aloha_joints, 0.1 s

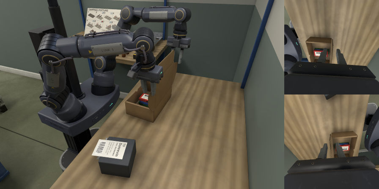R joints -13 34 14 59 -17 92 -66, 528 -94 1052, 0 17 -99, -100 0 0, 28. L joints -4 28 3 59 -12 95 -84, 528 228 1053, 0 -17 -99, 100 -1 0, 31. Torso joints 408. Base. Camera 809 -653 1471, -40 72 -57, 88 47 -3
[-0.068, 0.481, 0.059, 1.031, -0.204, 1.650, -1.474, 0.28, -0.227, 0.586, 0.238, 1.030, -0.292, 1.611, -1.144, 0.25, 0.408, 0.000, 0.000, 0.000]

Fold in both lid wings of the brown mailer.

[-0.064, 0.479, 0.046, 1.089, -0.189, 1.593, -1.474, 0.16, -0.211, 0.582, 0.238, 1.095, -0.286, 1.545, -1.141, 0.16, 0.408, 0.000, 0.000, 0.001]
